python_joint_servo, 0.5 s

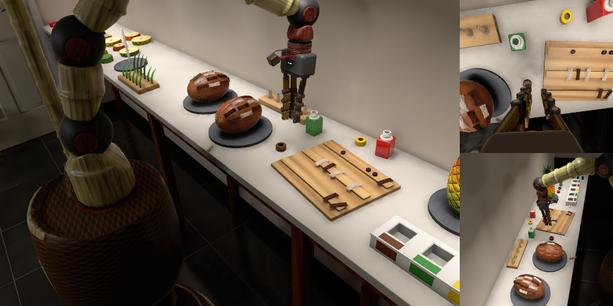R joints 9 12 24 85 -4 66 -11, 578 -99 976, -14 -4 -99, 8 -100 3, 22. Torso joints 129. Base. Camera 48 -921 1510, 30 77 -55, 90 -43 -11
arm.servo_j([0.152, 0.217, 0.419, 1.483, -0.063, 1.154, -0.200])
arm.gripper.move(0.022)
torso.move(0.129)
base.move(0.000, 0.000, 0.000)

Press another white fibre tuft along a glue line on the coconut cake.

arm.servo_j([0.338, 0.260, 0.446, 1.456, -0.065, 1.000, -0.337])
